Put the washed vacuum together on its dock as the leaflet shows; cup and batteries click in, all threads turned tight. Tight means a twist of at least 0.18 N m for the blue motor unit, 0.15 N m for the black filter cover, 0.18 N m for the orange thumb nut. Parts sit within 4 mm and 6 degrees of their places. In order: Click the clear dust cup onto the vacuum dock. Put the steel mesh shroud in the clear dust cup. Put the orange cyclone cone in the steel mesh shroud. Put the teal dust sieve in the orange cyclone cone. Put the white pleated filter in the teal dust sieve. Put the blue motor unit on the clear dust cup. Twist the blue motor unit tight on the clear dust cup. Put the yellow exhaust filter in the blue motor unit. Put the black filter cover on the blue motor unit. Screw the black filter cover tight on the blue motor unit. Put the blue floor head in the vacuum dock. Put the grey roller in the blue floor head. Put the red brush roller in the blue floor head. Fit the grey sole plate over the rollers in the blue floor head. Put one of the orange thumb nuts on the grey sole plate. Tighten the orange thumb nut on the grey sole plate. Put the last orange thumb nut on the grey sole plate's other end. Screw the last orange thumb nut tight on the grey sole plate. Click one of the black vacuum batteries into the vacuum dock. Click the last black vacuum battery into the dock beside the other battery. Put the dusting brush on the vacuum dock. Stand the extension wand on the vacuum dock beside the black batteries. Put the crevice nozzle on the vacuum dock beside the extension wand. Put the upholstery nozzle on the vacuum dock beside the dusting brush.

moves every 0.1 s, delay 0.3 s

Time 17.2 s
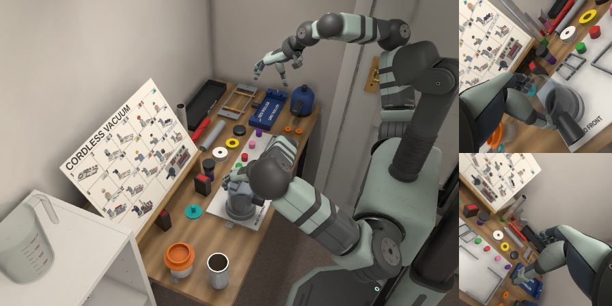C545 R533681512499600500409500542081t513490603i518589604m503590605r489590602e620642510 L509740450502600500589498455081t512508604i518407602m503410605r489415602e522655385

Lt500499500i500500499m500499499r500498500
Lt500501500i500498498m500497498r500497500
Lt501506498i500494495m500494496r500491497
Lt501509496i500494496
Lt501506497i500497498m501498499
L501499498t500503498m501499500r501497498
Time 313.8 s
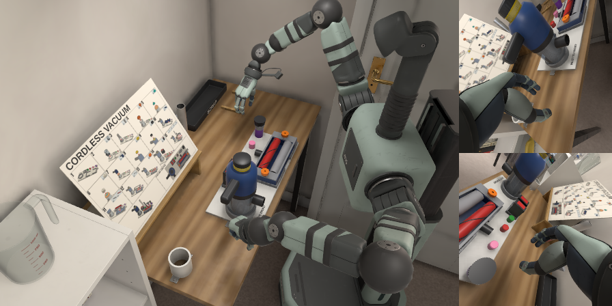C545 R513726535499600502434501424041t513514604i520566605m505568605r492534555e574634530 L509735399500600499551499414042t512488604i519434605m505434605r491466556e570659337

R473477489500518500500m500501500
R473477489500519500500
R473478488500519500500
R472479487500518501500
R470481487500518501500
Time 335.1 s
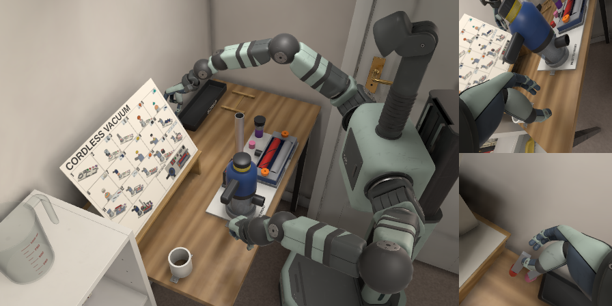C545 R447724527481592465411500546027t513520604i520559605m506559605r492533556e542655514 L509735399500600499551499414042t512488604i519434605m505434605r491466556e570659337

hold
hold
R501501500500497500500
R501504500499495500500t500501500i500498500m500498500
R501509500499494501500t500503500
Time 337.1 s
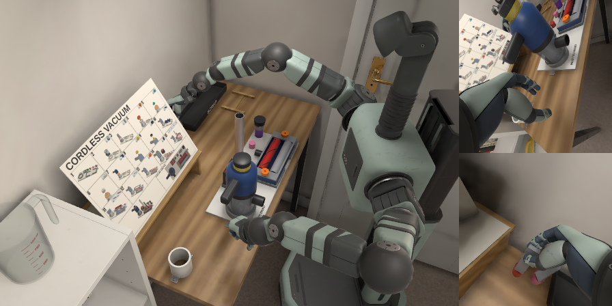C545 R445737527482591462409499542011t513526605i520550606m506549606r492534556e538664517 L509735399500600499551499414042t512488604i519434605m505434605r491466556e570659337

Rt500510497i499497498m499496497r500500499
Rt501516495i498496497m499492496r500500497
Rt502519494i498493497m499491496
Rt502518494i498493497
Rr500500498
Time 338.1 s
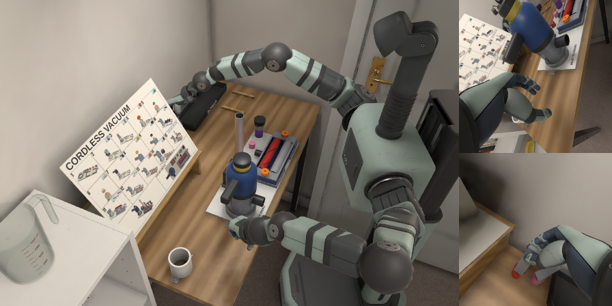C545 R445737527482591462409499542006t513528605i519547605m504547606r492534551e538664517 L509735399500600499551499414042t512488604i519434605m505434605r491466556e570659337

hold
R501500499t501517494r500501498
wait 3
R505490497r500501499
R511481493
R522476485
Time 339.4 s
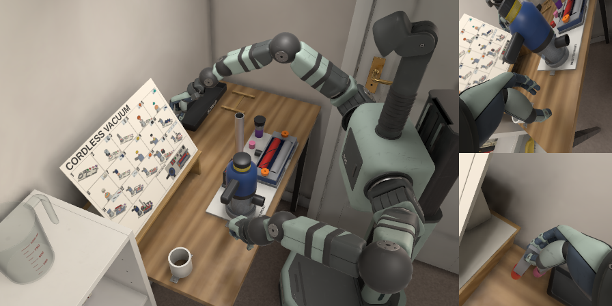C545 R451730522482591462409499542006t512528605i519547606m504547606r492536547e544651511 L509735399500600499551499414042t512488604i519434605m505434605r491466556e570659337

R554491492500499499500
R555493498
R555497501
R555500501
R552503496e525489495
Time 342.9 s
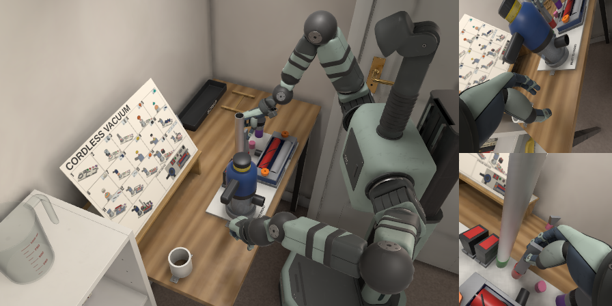C545 R513737507481591462408497539007t512528605i520547605m504547605r492536547e564632504 L509735399500600499551499414042t512488604i519434605m505434605r491466556e569659337

Rt500499500i500500499m500500499
Ri500500499
Ri499501500m500501500
Rt500500499m500501500
Rt500497500i500503500m500503500
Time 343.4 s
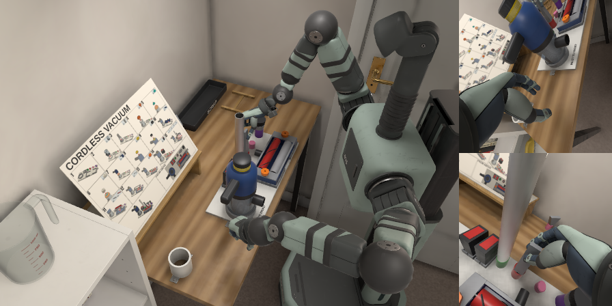C545 R512736507481591462408497539009t512526605i520548606m504548606r492536547e564632503 L509735399500600499551499414042t512488604i519434605m505434605r491466556e570659337

Rt501494499i500506499m500508499r500499502
Ri500507500m500508500r500499504
Rt500498500m501506500r500499505
Rm501502500r500499505
Rt500501500r500499504
R501498501i500502500m500501500r500499503
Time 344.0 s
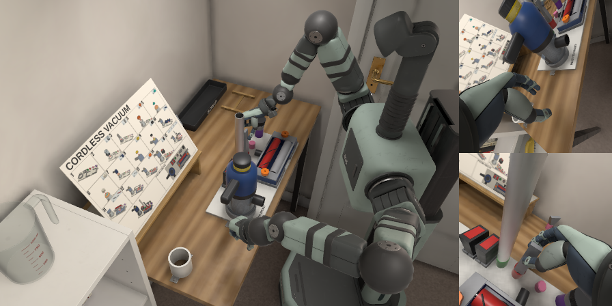C545 R513737507481591462408497539021t513521604i520554605m504555605r492535548e564632503 L509735399500600499551499414042t512488604i519434605m505434605r491466556e570659337

R501489501m500501500r500499502
R501479501i500501500
R502475500t500499500r500500501
R501476500
R501485501e511496490
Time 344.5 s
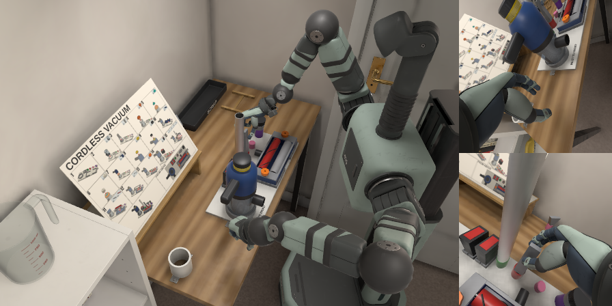C545 R512735507481591462408497539024t513521604i520558605m505558605r492534555e566630502 L509735399500600499551499414042t512488604i519434605m505434605r491466556e570659337

Re502500495
hold
hold
hold
R501499500
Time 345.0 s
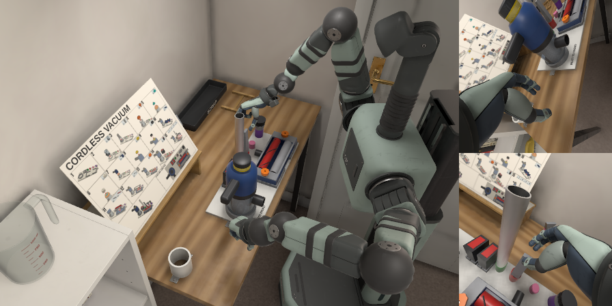C545 R513725507481591462408497538025t513521604i520558605m505558605r492534555e575626497 L509735399500600499551499414042t512488604i519434605m505434605r491466556e570659337

R497496502501499500500t500497500i500503500m500503500
R490489506503497499500t500496500i500504500m500504500
R480485510506494498500
R470484514509491497500
R464487517511489496500
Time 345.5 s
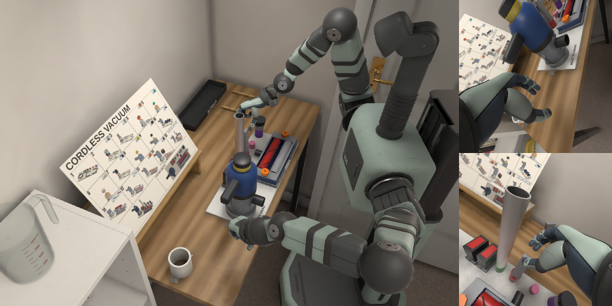C545 R512725508481591463408497538026t512520604i520558605m505558605r492534555e575626496 L509735399500600499551499414042t512488604i519434605m505434605r491466556e570659337

R462492517512488496500
R463498515512487497500
R465503514513487498500
R467508513513487499500
R469512513513487500500
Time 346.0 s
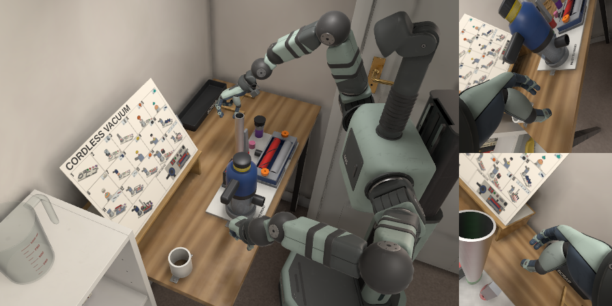C545 R496718515493597477402497521032t512517604i520562605m505562605r492534555e569629496 L509735399500600499551499414042t512488604i519434605m505434605r491466556e570659337

R471515514513487500500
R473515515513488501500
R474516515513488501500
R473516516513487502500
R472517517513487503500
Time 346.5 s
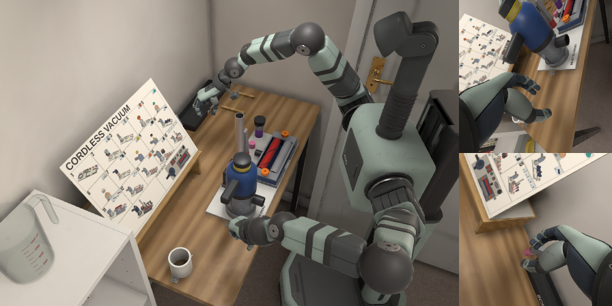C545 R477723523498600500400498495032t512517604i520562605m505562605r492534555e554639499 L509735399500600499551499414042t512488604i519434605m505434605r491466556e570659337

R472518519513488503500
R472519520513488504500
R471521520512488504500
R474521518510490504500
R481519514507493503500
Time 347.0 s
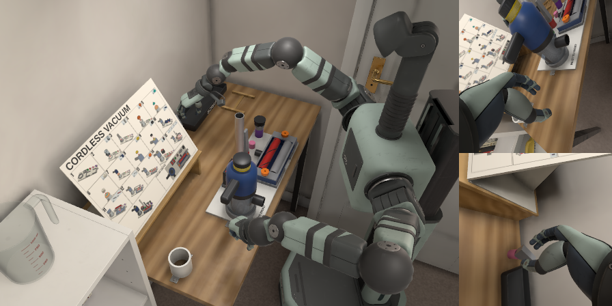C545 R461733533492597524404500471032t512517604i520562605m505562605r492534555e542652503 L509735399500600499551499414042t512488604i519434605m505434605r491466556e570659337

R490513509504496503500
R497505504
hold
R501499499500500500500
hold
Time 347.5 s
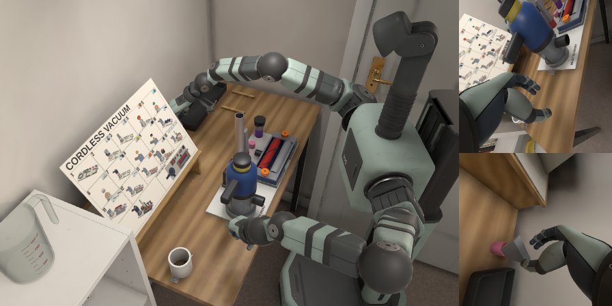C545 R449743542482591537410500456032t512517604i520562605m505562605r492534555e534668509 L509735399500600499551499414042t512488604i519434605m505434605r491466556e570659337

hold
R502506500t500503500i500499500m500499500
R502513500t501509499i500496499m500496499r500500499
R501517499501501501500t500503500i500498500m500499500r499500500
R501516499t500499500m500499500r500500501
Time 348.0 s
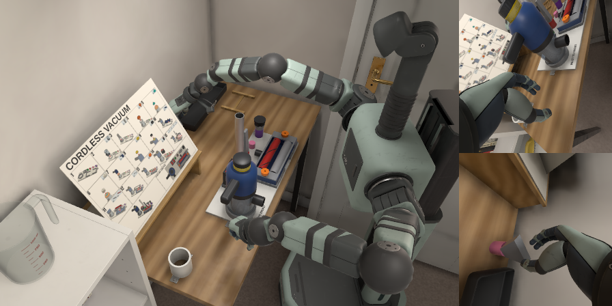C545 R448744542481591538410500456032t512517604i520562605m505562605r492534555e534668509 L509735399500600499551499414042t512488604i519434605m505434605r491466556e570659337

R502509499i500501500r500500501
R502502500
hold
Rt500501500i500499500m500499500
Rt500505500i500496500m500495500
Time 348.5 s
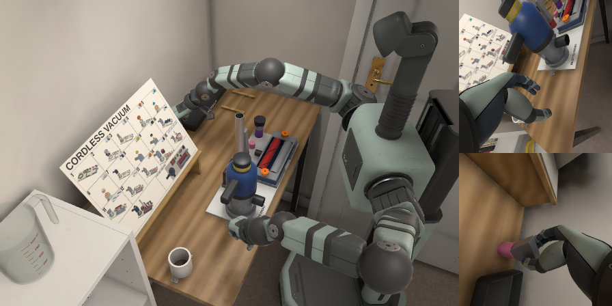C545 R449751542481590539410500457027t513520604i520560605m505560605r492534556e533672509 L509735399500600499551499414042t512488604i519434605m505434605r491466556e570659337

hold
Rt500504500i500496500m500495500
Rt500504500i500496500m500495500
Ri500496500m500495500
Rt500499500i500496500m501500500
Rt501506498i500498499m500498498r500500499
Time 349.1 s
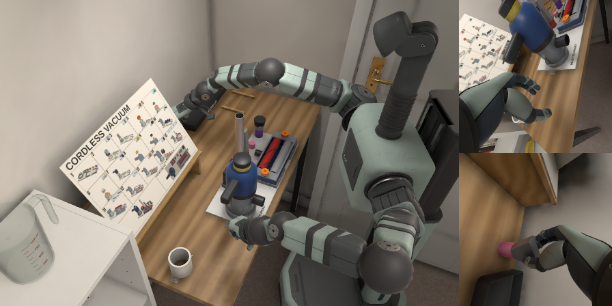C545 R449751542481590539410500457020t513523604i520556605m505555605r492534556e532672509 L509735399500600499551499414042t512488604i519434605m505434605r491466556e570659337

Rt501514496i499496498m500495497r500500497
Rt502520494i499494498m499492497
Rt502518494i499493498
Ri499492498m500491497r500500498
Ri499491497r500500498
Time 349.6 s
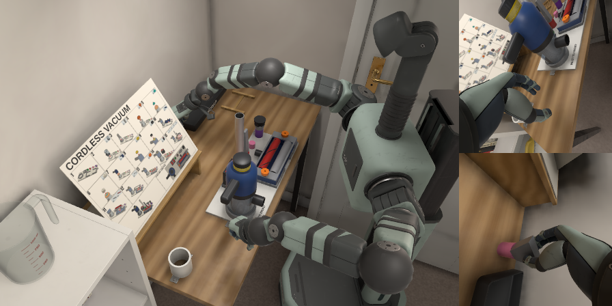C545 R449751542481590539410500457016t513525604i520554605m505553605r492534554e532672509 L509735399500600499551499414042t512488604i519434605m505434605r491466556e570659337

Rt501516495r500500498
Rm499491496r500500498
R501498500500499500500
R502492500500496500500r500500498
R505485500500493500500
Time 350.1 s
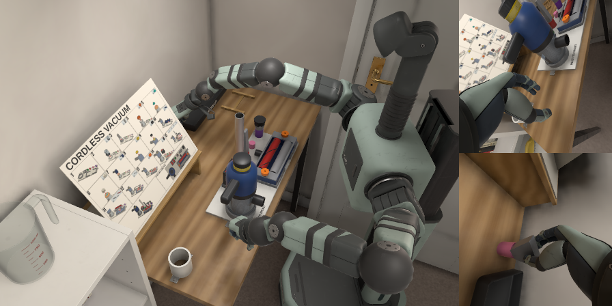C545 R449751542481590539410500457015t513526604i520554605m506553605r492534551e533672509 L509735399500600499551499414042t512488604i519434605m505434605r491466556e570659337

R510480498500489500500
R514478497499485500500t501517494r500501498
R518479496499483500500
R521482495500483500500
R521485495500483500500
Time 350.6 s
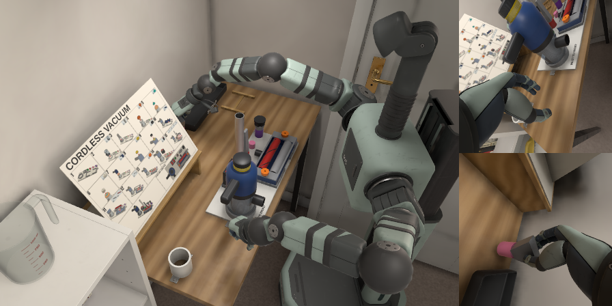C545 R451744541476590536417500445015t513525604i520554605m505553605r492534549e534668510 L509735399500600499551499414042t512488604i519434605m505434605r491466556e570659337

R521487495500482500500r500501499
R521489495499482500500
R521490496499482500500
R520491496500482500500
R520491496500482500500
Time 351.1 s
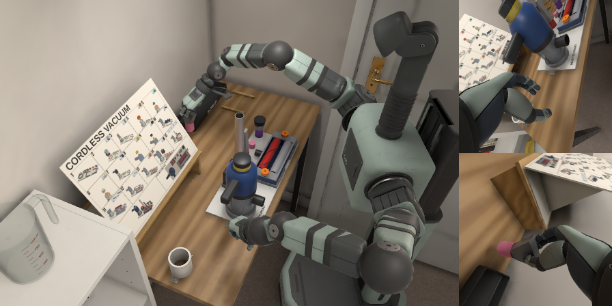C545 R461736538466590526439500421015t513525604i520554605m505553605r492535547e538661515 L509735399500600499551499414042t512488604i519434605m505434605r491466556e570659337

R520492496500482500500e506500516
R520494496500483499500e508499518
R520494496500483499500e508500519
R520494496499482500500e508502518
R520495496499482500500e507503518
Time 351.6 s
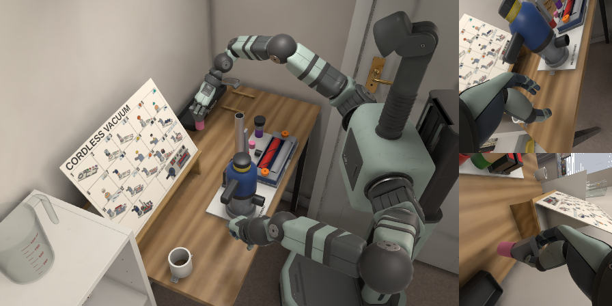C545 R472732535459590513469500405015t513525604i520554605m505553605r492536547e542659523 L509735399500600499551499414042t512488604i519434605m505434605r491466556e570659337

R519496496500482500500e507503517
R519498496500482500500e507504516
R520499496500483500500e506505515
R520499496500483500500e506505513
R520499496500482500500e505506513
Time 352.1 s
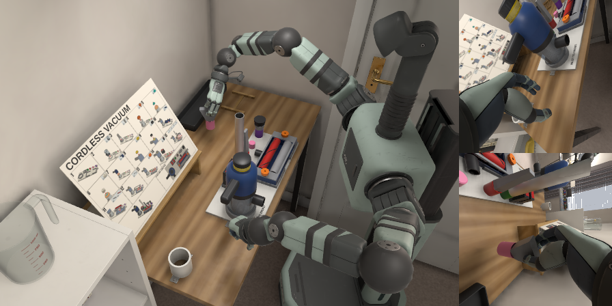C545 R482730533457590499503500400015t513525604i520554605m505553605r492536547e547659532 L509735399500600499551499414042t512488604i519434605m505434605r491466556e570659337

R520500496500482500500e504506512
R520502496500482500500e504506511
R521502496500482499500e504506510
R521502495500483499500e503504508
R521503495500483500500e503502506
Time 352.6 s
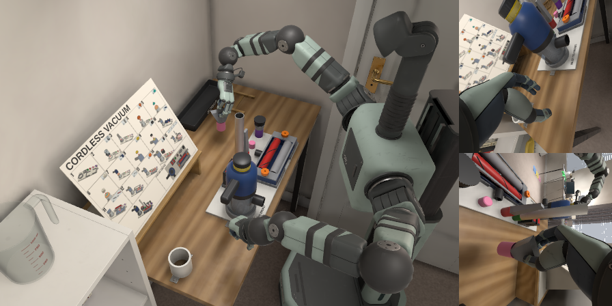C545 R492730531460590485536500407015t513525604i520554605m505553605r492536547e550661538 L509735399500600499551499414042t512488604i519434605m505434605r491466556e570659337

R521504495500482500500e502502504
R522505495500482500500e501501502
R522505494499482500500e500500498
R524506494500482500500e497496494
R524508494500483500500e495493489
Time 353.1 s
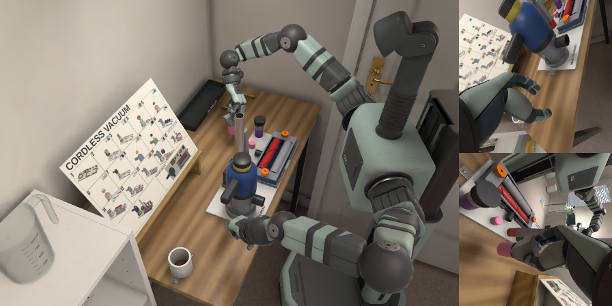C545 R504732528468590472565500424015t513525604i520554605m505553605r492536547e552661542 L509735399500600499551499414042t512488604i519434605m505434605r491466556e570659337

R524510494500484500500e493493485
R524510494500484500500e491493482
R519510495500487499500e492496483
R514510497500491499500e494499488
R508506499500495500500e496500494
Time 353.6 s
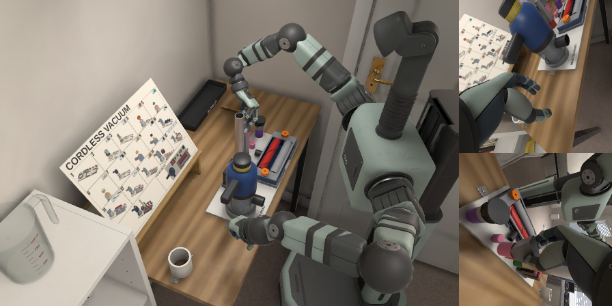C545 R516737525478590463586500449015t513525604i520554605m505553605r492536547e551658537 L509735399500600499551499414042t512488604i519434605m505434605r491466556e570659337

Re499501498
hold
hold
R502500500501500501500
R502501501501499502500e500497497
